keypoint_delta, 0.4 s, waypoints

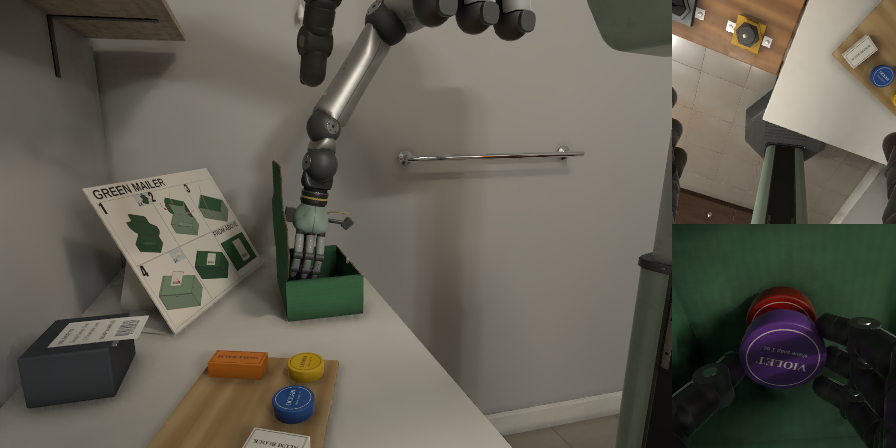R -81 296 887, -20 98 -5, 22 0 -97, 47, tips 0 -33 145, 23 29 147, 0 32 147, -23 26 146. L 21 -52 250, 0 100 -5, -50 4 87, 126, tips 0 76 145, 23 -74 147, 0 -74 147, -23 -74 147. Base. Camera 355, 0 22 98, 100 2 0

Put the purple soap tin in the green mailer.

R501514501504500484497501514t500506499i500496500m500492499r500499500 L501500500 B500500500
